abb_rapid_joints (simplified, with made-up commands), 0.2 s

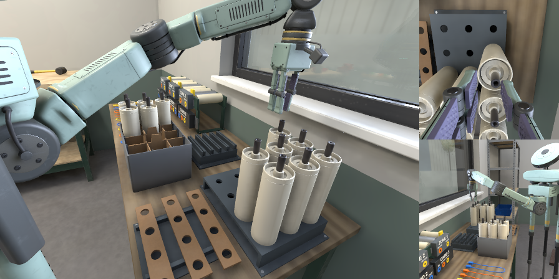R joints 21 117 84 63 67 107 51, 545 -486 262, -1 1 -100, 64 -77 -1, 28. Torso joints 605. Base. Camera -2 -407 403, 88 18 -44, 22 -97 5
MoveAbsJ [21.2,117.4,84.2,63.2,66.8,107.2,51.2], v10, fine, tool0;
g_MoveTo 27.8;
Set_torso [604.7];
Set_base [0.0,0.0,0.0];

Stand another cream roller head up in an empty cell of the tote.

MoveAbsJ [22.2,116.2,85.1,63.2,68.0,105.6,50.9], v100, fine, tool0;
Set_base [0.0,0.2,0.0];
